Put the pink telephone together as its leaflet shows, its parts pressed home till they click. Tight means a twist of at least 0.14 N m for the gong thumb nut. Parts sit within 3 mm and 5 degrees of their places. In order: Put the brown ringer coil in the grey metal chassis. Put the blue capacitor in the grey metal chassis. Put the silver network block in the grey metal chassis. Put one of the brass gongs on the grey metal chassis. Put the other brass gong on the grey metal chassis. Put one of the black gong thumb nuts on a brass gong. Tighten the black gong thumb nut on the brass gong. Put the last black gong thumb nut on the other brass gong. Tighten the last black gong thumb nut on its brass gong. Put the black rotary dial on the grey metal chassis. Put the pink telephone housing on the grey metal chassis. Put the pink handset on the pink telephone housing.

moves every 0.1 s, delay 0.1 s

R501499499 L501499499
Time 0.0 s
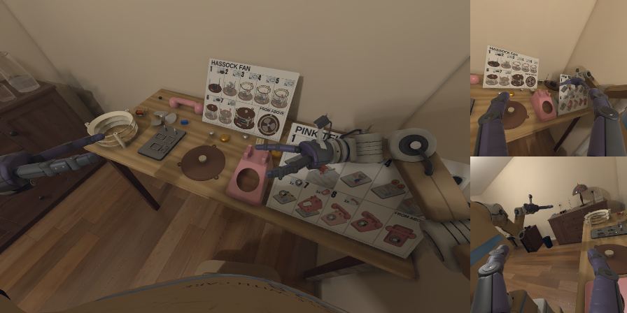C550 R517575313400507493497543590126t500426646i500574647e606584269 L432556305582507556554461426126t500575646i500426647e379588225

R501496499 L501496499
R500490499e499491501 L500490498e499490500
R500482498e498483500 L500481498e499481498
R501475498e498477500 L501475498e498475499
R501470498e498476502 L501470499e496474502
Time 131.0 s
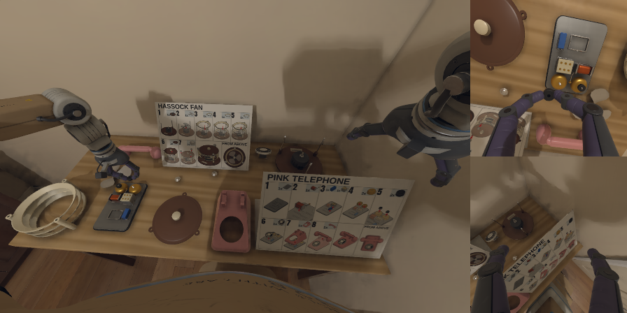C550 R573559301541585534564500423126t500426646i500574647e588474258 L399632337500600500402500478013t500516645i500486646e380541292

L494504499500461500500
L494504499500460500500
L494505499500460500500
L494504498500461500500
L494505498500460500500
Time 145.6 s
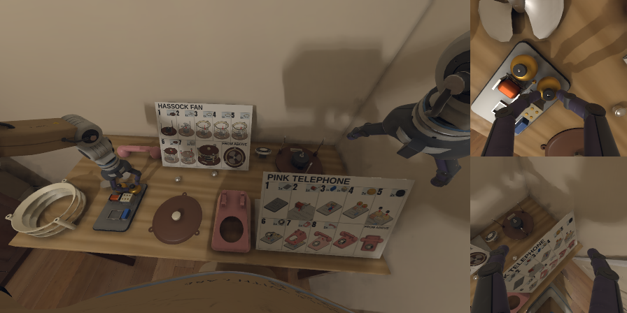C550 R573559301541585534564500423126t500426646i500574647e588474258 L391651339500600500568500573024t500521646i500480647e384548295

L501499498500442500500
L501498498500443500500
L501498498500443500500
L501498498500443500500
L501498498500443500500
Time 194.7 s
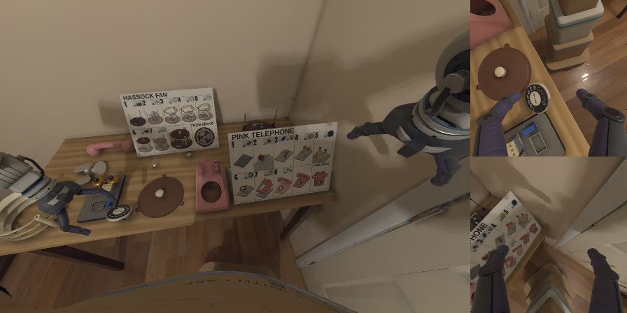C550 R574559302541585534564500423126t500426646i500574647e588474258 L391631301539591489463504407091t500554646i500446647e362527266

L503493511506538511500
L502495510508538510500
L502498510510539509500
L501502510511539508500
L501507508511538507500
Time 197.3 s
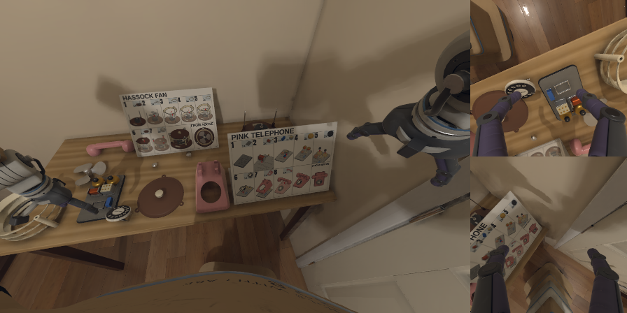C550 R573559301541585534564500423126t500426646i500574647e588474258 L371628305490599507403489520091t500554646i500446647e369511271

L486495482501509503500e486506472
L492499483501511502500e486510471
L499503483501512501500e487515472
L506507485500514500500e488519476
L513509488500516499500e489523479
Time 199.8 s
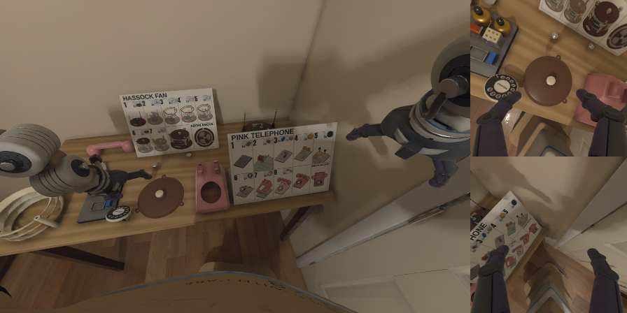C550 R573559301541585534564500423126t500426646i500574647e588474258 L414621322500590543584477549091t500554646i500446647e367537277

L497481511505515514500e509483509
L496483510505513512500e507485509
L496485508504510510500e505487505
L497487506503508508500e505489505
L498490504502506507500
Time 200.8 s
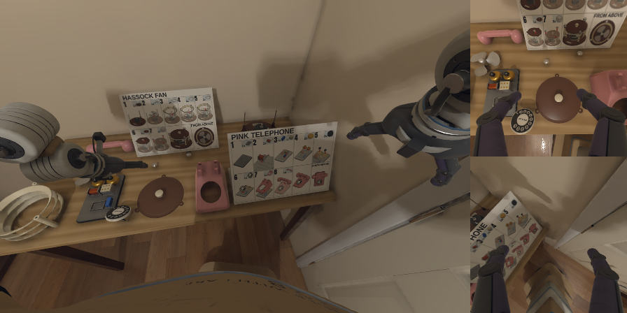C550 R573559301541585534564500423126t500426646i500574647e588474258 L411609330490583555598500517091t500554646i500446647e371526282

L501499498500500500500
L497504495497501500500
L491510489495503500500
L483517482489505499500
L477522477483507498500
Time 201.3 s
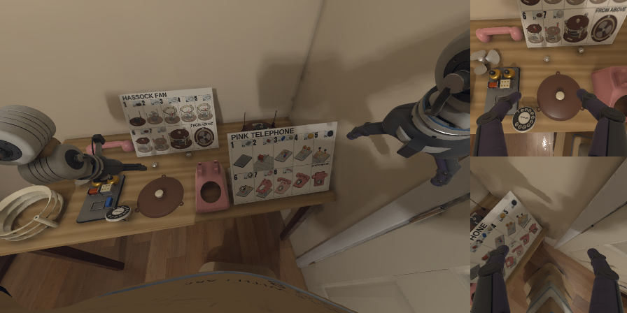C550 R573559301541585534564500423126t500426646i500574647e588474258 L409612328492585552599500515091t500554646i500446647e368528278

L474526475478509497500
L473529474475510498500
L475528476476509499500
L479525478479508500500
L484522483485506500500
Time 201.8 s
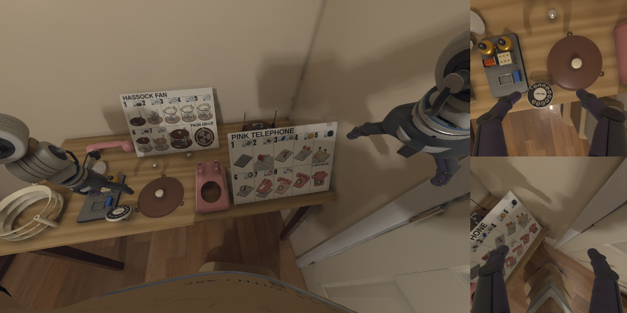C550 R573559302541585534564500423126t500426646i500574647e588474258 L396626316500598518600500500091t500554646i500446647e363534269

Re498500501 L489519487490504501500e504510509
L494516492494503501500
L498512496
L500506499499501500500
hold
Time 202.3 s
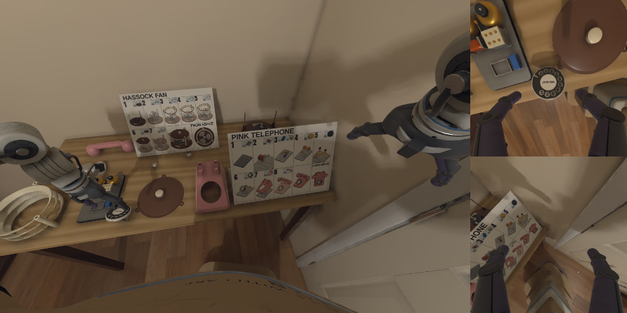C550 R573559301541585534564500423126t500426646i500574647e588474258 L391637310500600501600500493091t500554646i500446647e365537273

hold
hold
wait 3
L500498500
hold
hold
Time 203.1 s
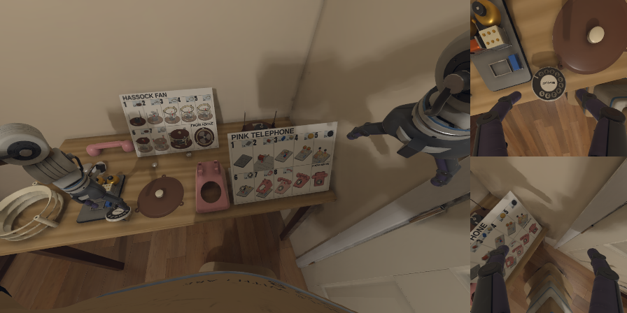C550 R573559301541585534564500423126t500426646i500574647e588474258 L390637310500600500600500492091t500554646i500446647e365538273

hold
L501510498
L501521498500499500500
L501526498
L501523499t500493500i500506500
L501518498t500487500i500512500
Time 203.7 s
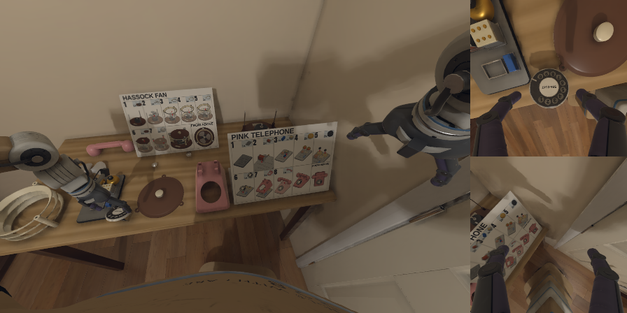C550 R573559301541585534564500423126t500426646i500574647e588474258 L390644310500600500600500493091t500554646i500446647e366540276

L501511498
L501505499i500510500
Li500516499
Lt500478497i500540492
Lt500462490i500558478
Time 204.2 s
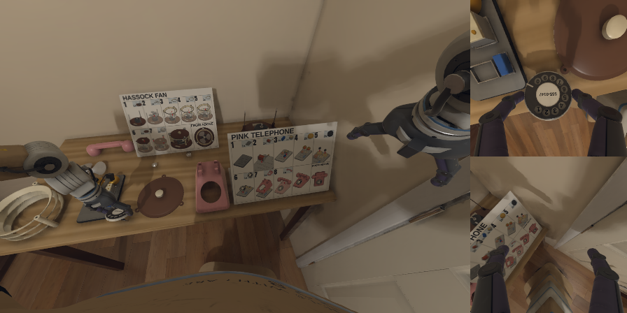C550 R573559301541585534564500423126t500426646i500574647e588474258 L390650310500600500600500493076t500546646i500454647e367543278

L501498499500499500500t500460489i500558477
L501489499500494500500t500455486i500561473
L499480499500487500500
L496475501501475500500
L493477502500465500500
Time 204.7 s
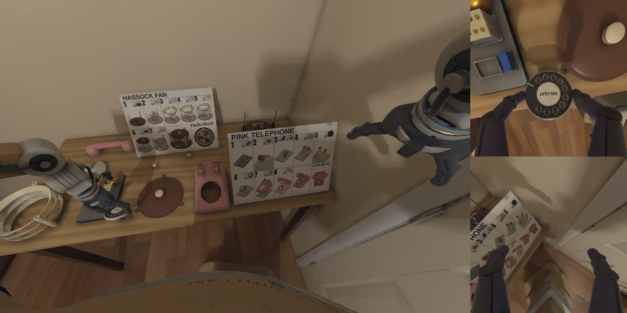C550 R573559301541585534564500423126t500426646i500574647e588474258 L390647310500600500600500502072t500544646i500456646e367541276

L490481503500460500500
L489486504500460500500
L488489505500459501500
L488491504499459500500e500496501
L488492503499459500500
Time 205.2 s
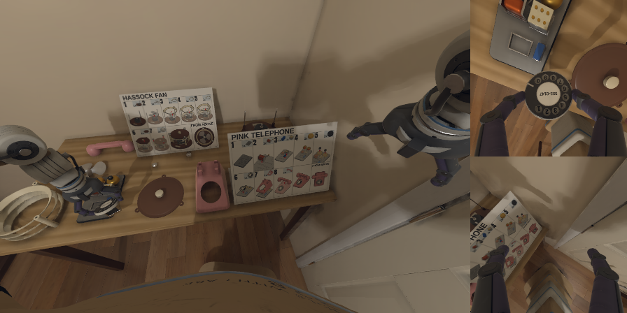C550 R573559301541585534564500423126t500426646i500574647e588474258 L385639312500600501577500564072t500544646i500456646e364540272

L488493504500459500500
L488494504500459501500
L487495504500459501500
L488495504500459501500
L488495504500459500500
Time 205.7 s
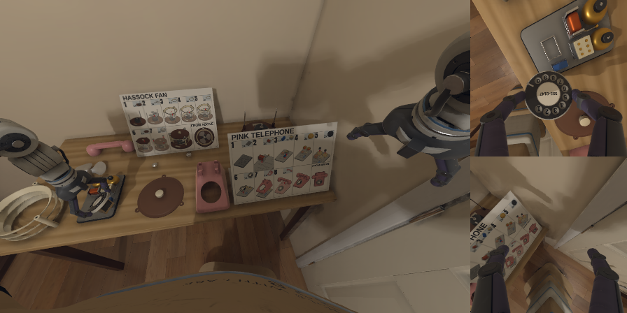C550 R573559301541585534564500423126t500426646i500574647e588474258 L378637315500600500514501599072t500544646i500456646e364539271

L488495504501460500500
L488495504500459501500
L488495504500460501500
L488495505500459500500
L487496504500459500500e502500505
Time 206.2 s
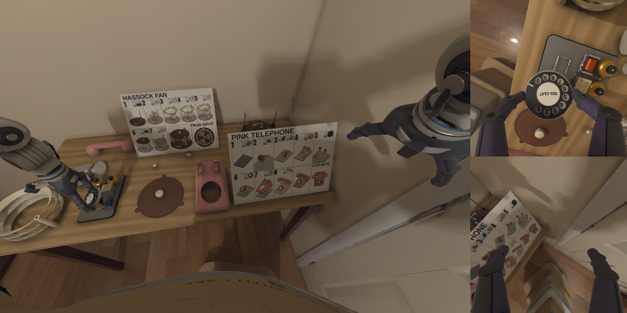C550 R574559301541585534564500423126t500426646i500574647e588474258 L371635318500600499444500583072t500544646i500456646e364540271

L486497504501459500500e501499506
L486498505501460501500
L485501505500459501500
L487507504500461500500
L489512503500463500500
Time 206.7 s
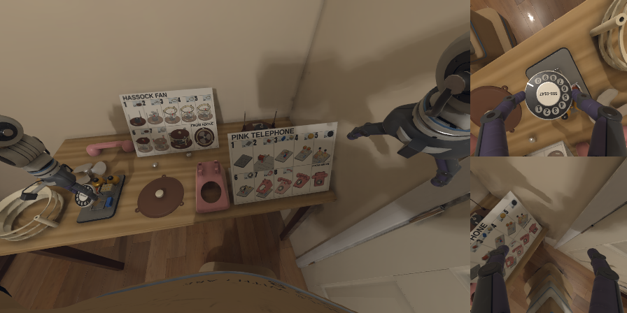C550 R574559301541585534564500423126t500426646i500574647e588474258 L364635321500600499403500524072t500544646i500456646e365540273

L493513502501473500500
L498510500501485501500
L501505499501494501500
hold
L501498499500500500500
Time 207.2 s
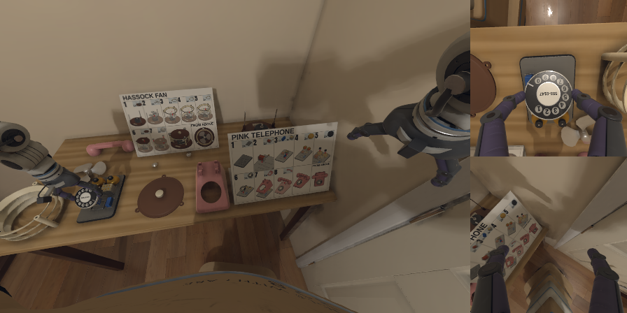C550 R574559301541585534564500423126t500426646i500574647e588474258 L360642322500600500401500483072t500544646i500456646e367544275

hold
hold
L501502499
L501507499
L501509499
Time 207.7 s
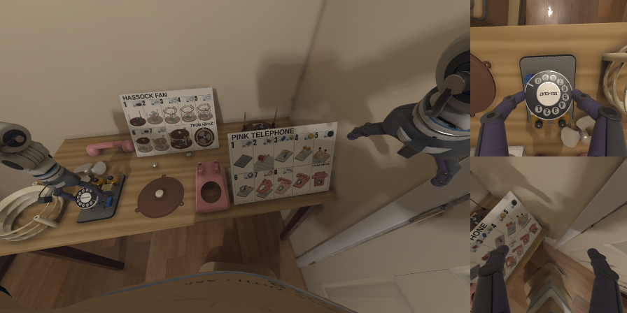C550 R574559301541585534564500423126t500426646i500574647e588474258 L360642322500600500401500483072t500544646i500456646e367544276

L501507499
L502504499
L501503498
L501503499
L501504500
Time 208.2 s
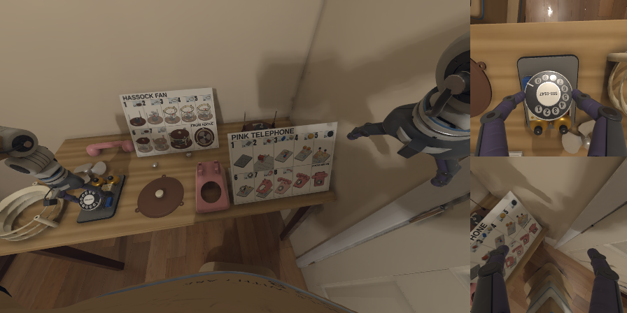C550 R574559301541585534564500423126t500426646i500574647e588474258 L360646322500600500401500483072t500544646i500456646e368546277

hold
hold
L501500500
L501497500
L501496499
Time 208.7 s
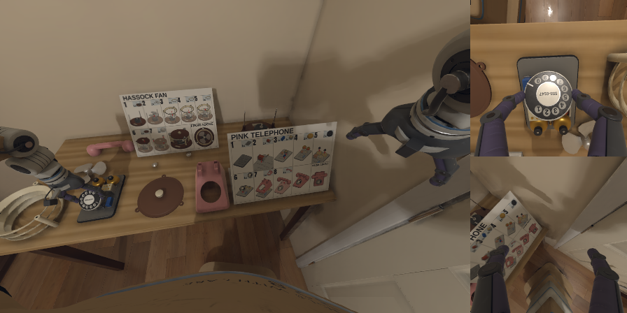C550 R573559302541585534564500423126t500426646i500574647e587474259 L360646322500600500401500483072t500544646i500456646e368547278

L501497497
L502499497
L502500497
L502502498
L501503499
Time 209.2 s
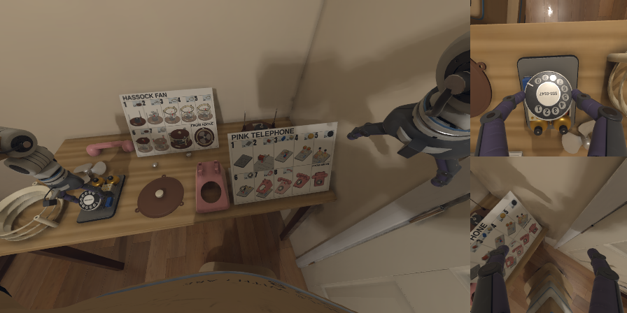C550 R574559301541585534564500423126t500426646i500574647e588474258 L360646322500600500401500483072t500544646i500456646e368546277

hold
hold
L501499500
L501497500
L501497497
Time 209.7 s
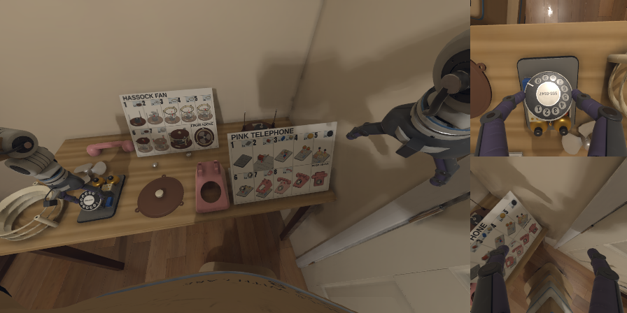C550 R573559302541585534564500423126t500426646i500574647e588474258 L360646322500600500401500483072t500544646i500456646e368547277

L502498495
L502498495
hold
L501499498
L501500499
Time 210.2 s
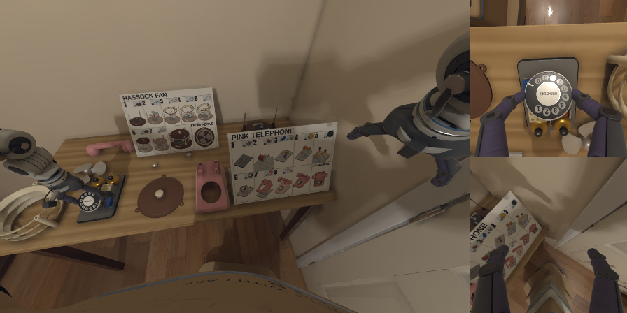C550 R574559301541585534564500423126t500426646i500574647e588474258 L361646321500600500401500483072t500544646i500456646e367546276

L500500500497500499500
L500499502494500499500
L501499503493500499500
L501499503494500499500
L501498501496500500500
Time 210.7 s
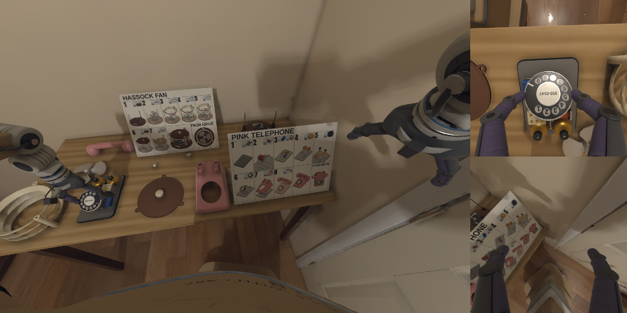C550 R574559301541585534564500423126t500426646i500574647e588474258 L360647322502600493401500483072t500544646i500456646e371548282

hold
hold
L501498499500500500500
hold
hold
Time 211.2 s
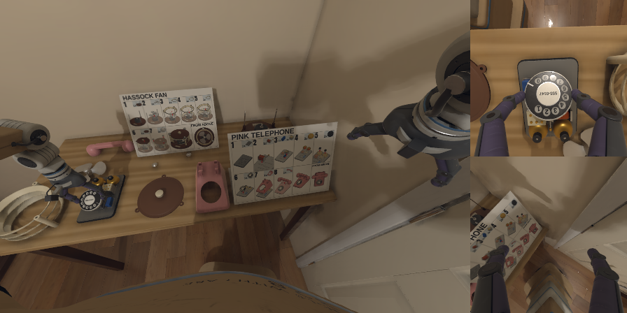C550 R573559301541585534564500423126t500426646i500574647e588474258 L360647322502599490401500483072t500544646i500456646e374549285

L502500498
L502501497
L501502498
L501504499
L501505499
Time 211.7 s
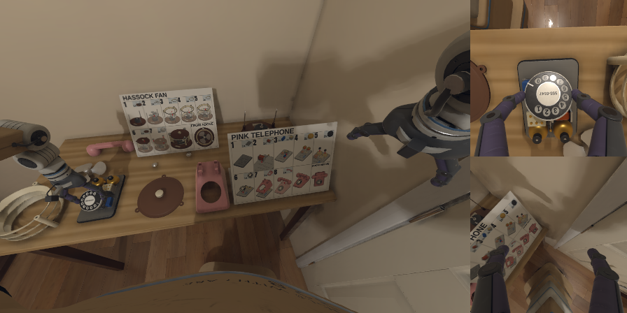C550 R573559301541585534564500423126t500426646i500574647e588474258 L360647322502599490402500483072t500544646i500456646e374549286

L501507499
L501508499
L501509498
hold
hold
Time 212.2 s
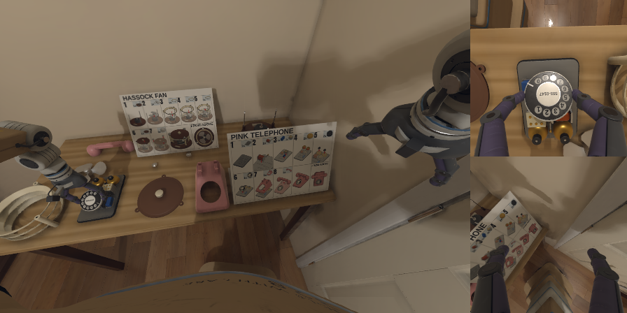C550 R573559302541585534564500423126t500426646i500574647e587474259 L360648323502599490402500483072t500545645i500456646e375550287

hold
L501503499t500477497i500535493
L501498498t500499500i500500501
L501498498t500502500i500498500
L501498499t500504500i500496500
Lt500508500i500494500
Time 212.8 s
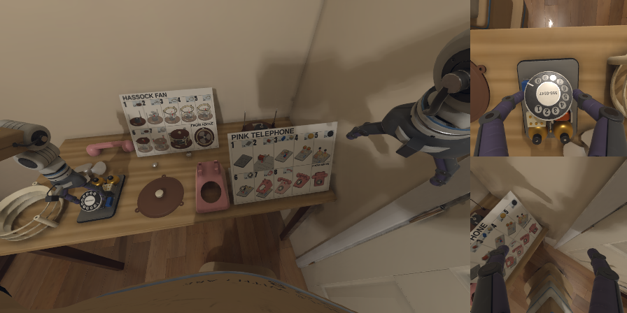C550 R573559302541585534564500423126t500426646i500574647e588474258 L360648322502599490401500483077t500547645i500453646e375549285

Li500493500
Lt500504500i500496500
L501498498t500500501
L501492498500501500500
L502481498500503500500
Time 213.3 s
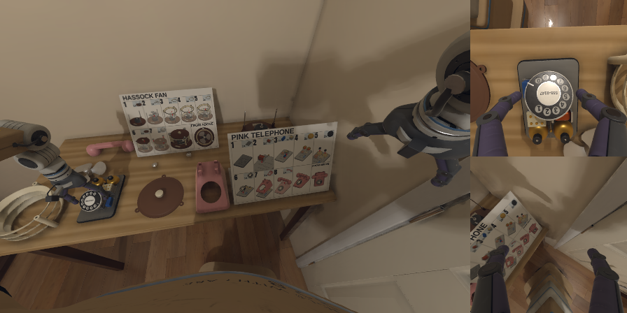C550 R573559301541585534564500423126t500426646i500574647e588474258 L360648322502599490401500483089t500553646i500447646e375549285

L510471501499509500500t500510500i500490500
L524467504498517500500t500515500i500484500
L541471508496527500500t500514499e510479513
L553480509495535501500e518481523
L558487510495540502500t500503500e525484529
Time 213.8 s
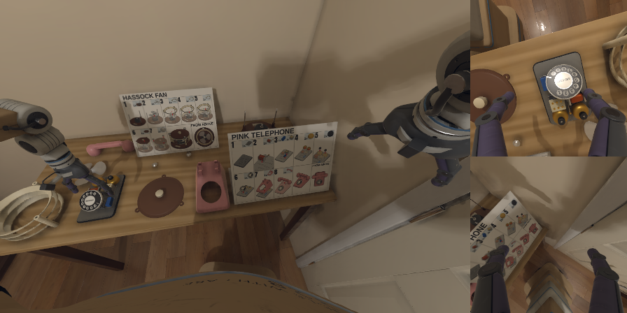C550 R574559301541585534564500423126t500426646i500574647e588473258 L372634325498599487401500513118t500567646i500433647e374541286

L555491510495541502500e530487531
L552492509495541502500e534489529
L548492508495540503500
L547492507496541504500
L546493507497540504500
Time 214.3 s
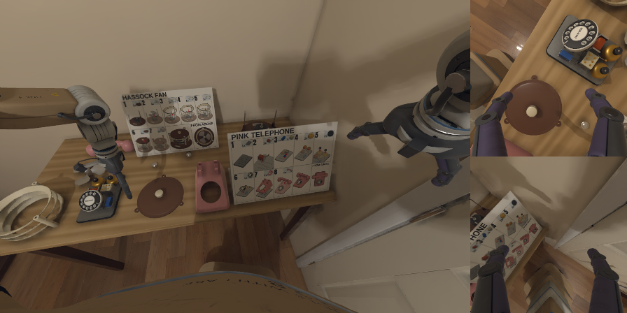C550 R573559301541585534564500423126t500426646i500574647e588473257 L398630330482597485435500576121t500569646i500432646e388534299

L546494507498540504500
L545493506498540504500
L544493506499540505500
L544493507500541505500
L545493507501541505500e537490509
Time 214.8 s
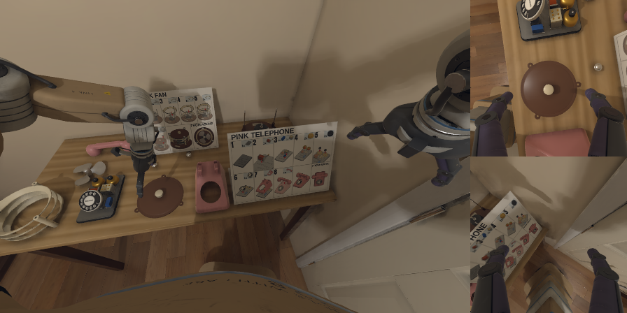C550 R573559301541585534564500423126t500426646i500574647e587473257 L420628334468595501502500600121t500569646i500432646e406531308

L545493506502540505500
L546493506502541505500
L547493507503541504500
L549493508503541503500
L551492508504540503500
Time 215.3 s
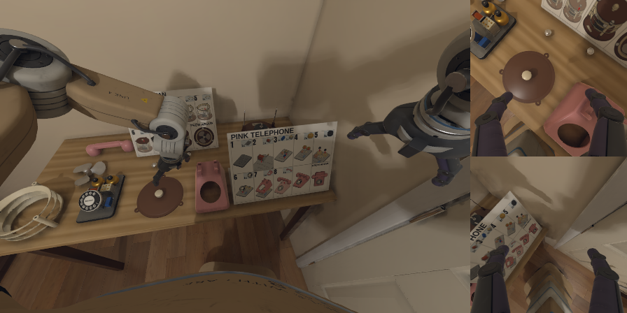C550 R573559301541585534564500423126t500426646i500574647e587473257 L444624339471592527569501572121t500569646i500432646e424527311

L551492508504536502500
L547493508504531501500
L540497507503524500500
L531502505503518500500
L521506504502512500500
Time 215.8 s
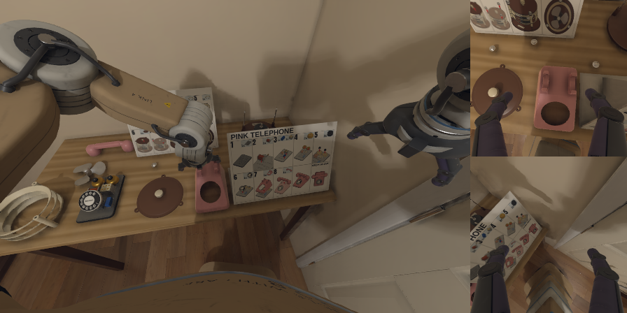C550 R573559301541585534564500423126t500426646i500574647e587473257 L468622344488589544597501525121t500569646i500432646e436525311

L510509501501507500500
L503508500501503499500
hold
hold
hold
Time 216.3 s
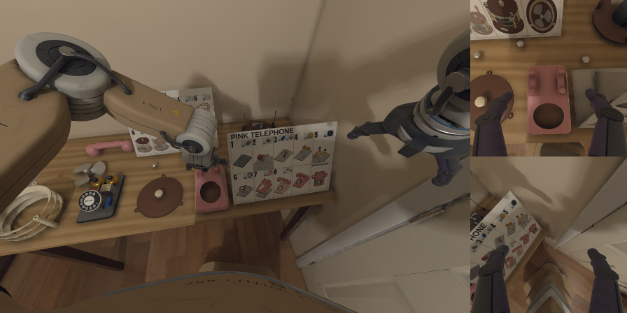C550 R573559301541585534564500423126t500426646i500574647e587473257 L473626345492588547599500516121t500569646i500432646e439528311

hold
hold
L498499499
hold
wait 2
L498509499
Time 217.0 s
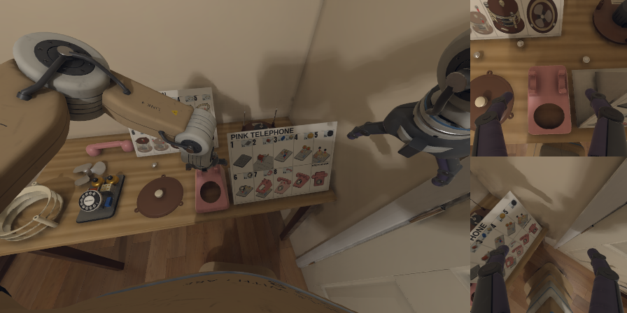C550 R573559301541585534564500423126t500426646i500574647e587473257 L472626345493588547599500516121t500569646i500432646e438528311

L497520499
L497529499500501500500
L499530499500501500500e497532501
L499528499e496532500
L498523499t500494500i500506500
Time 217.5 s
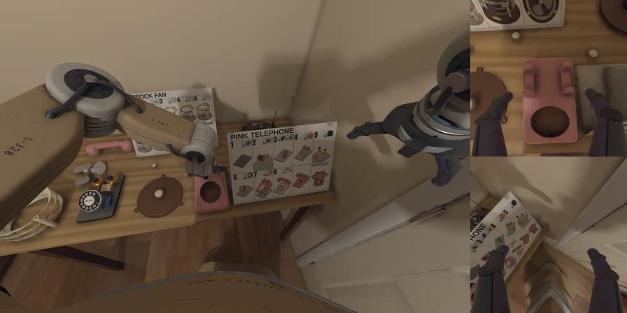C550 R573559301541585534564500423126t500426646i500574647e587474257 L472639345493588546599500515121t500569646i500432646e438537311

L499517499t500487500i500512500
L500510498i500512500
L500504498t500492500i500511500e499508499
L499501498t500498502i500511502e496505500
Lt500480503i500537500
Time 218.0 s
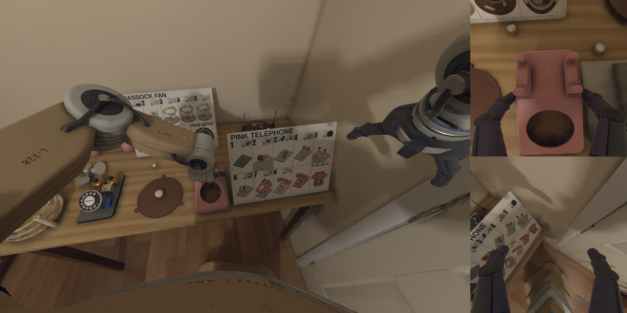C550 R573559301541585534564500423126t500426646i500574647e587474258 L472645345493588547599500515102t500560646i500441646e438545311

Lt500462499i500560490
L500499499t500455496i500565485
L500492499t500453494i500566481
L500483498t500452492
L497472495
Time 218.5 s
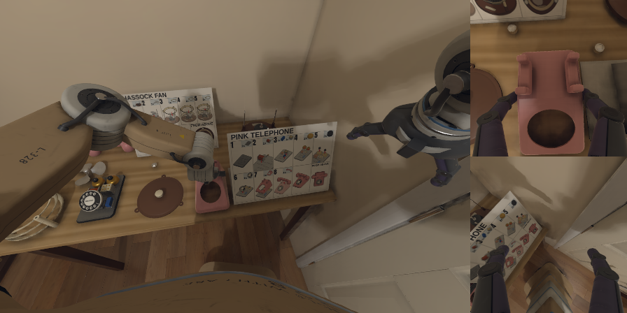C550 R573559301541585534564500423126t500426646i500574647e587474258 L471644345493588547599500515099t500559647i500444647e437545311

L496464489
L493460485
L491457483
L491460483e493468498
L492465484e499466496
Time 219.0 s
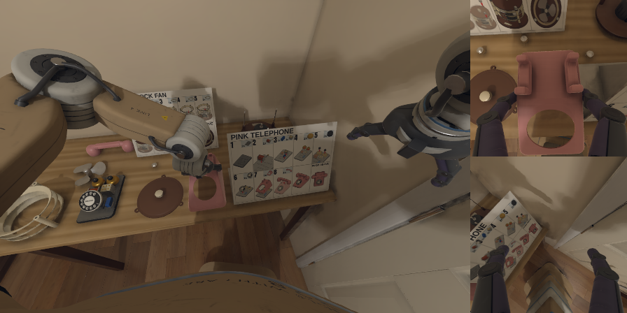C550 R573559301541585534564500423126t500426646i500574647e587473257 L468625339493588547599499515098t500559646i500444647e432533312

L493470487e500469495
L494475489e501472494
L496484493e501483496
Le501493498
hold
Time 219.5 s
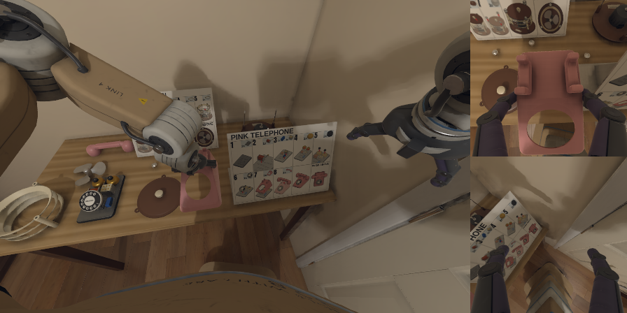C550 R573559301541585534564500423126t500426646i500574647e587474258 L466614334493588547599500515098t500559646i500444647e432518310

hold
hold
B500504500
B500512498
B500522496
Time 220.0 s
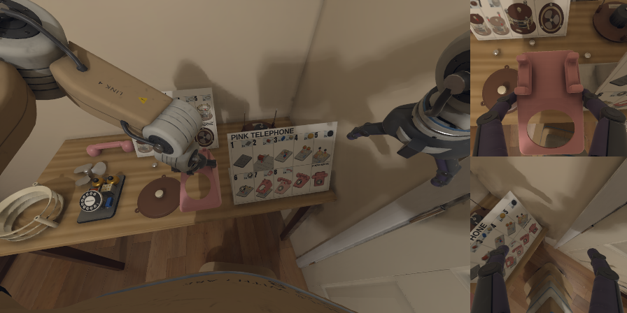C550 R573559301540585534564500423126t500426646i500574647e587473258 L466613334493588547599500515098t500559646i500444647e431518309

B500531494
B500539492
B500547490
B501554489
B501560488
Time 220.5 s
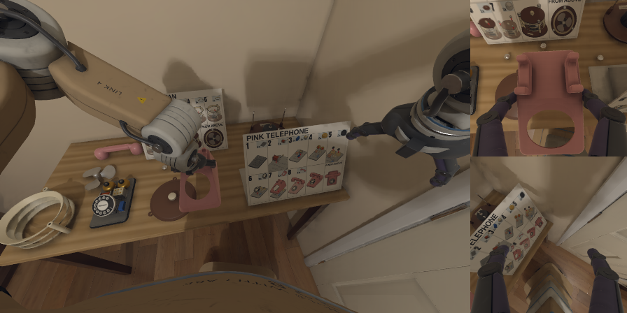C550 R573559301541585534564500423126t500426646i500574647e589473258 L465614334493588547599500515098t500559646i500444647e433518309

B501566487
B501569486
B501572486
B501574486
B501574485
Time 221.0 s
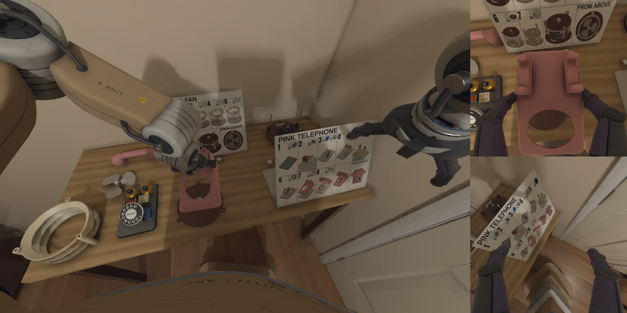C550 R573559301541585534564500423126t500426646i500574647e591474258 L466614334493588547599500515098t500559646i500444647e435518309

B501574485
B501570486
B501566487
B500562488
B500557489
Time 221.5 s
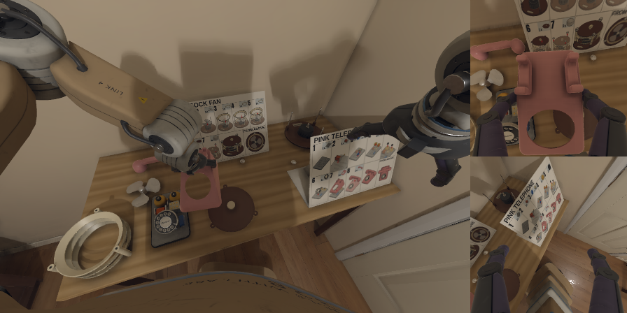C550 R573559301541585534564500423126t500426646i500574647e591474258 L466614334493588547599500515098t500559646i500444647e435518309

B500550490
B501544491
B500535493
B500526495
B500517496
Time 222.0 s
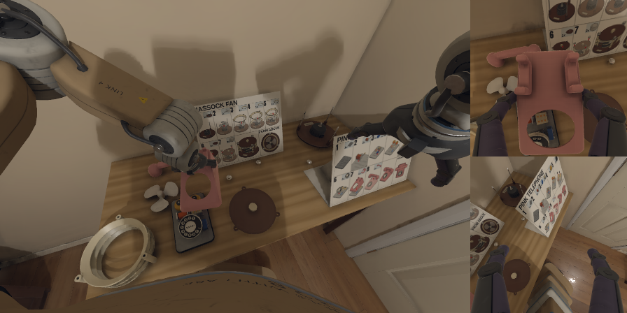C550 R574559301541585534564500423126t500426646i500574647e590474257 L466614334493588547599500515098t500559646i500444647e434518309

hold
hold
hold
hold
hold
